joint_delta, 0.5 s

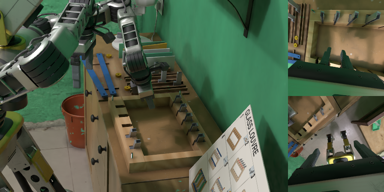R joints 125 21 -83 111 128 -96 94, 278 -24 326, 0 0 -100, 0 -100 0, 110. L joints 106 38 -113 111 -102 91 90, 447 217 122, 21 39 -90, 33 -89 -31, 32. Torso joints 375. Base. Camera 638 -1161 941, -13 86 -50, 98 18 5

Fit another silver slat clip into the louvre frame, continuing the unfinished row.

R500500499501499500500500 L518727471482440384274500 B500500500
